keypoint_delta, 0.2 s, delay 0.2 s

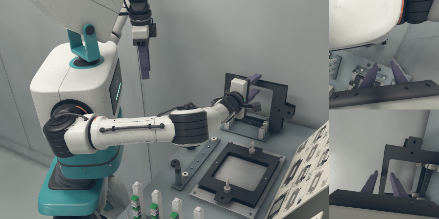R 280 661 1180, 56 12 82, -6 99 -10, 46. L -98 559 1123, 0 100 0, 2 0 100, 48. Base. Camera 828, -3 53 84, 100 6 0

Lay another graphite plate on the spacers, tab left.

R502500502497538497502464504 L500500500 B500500500
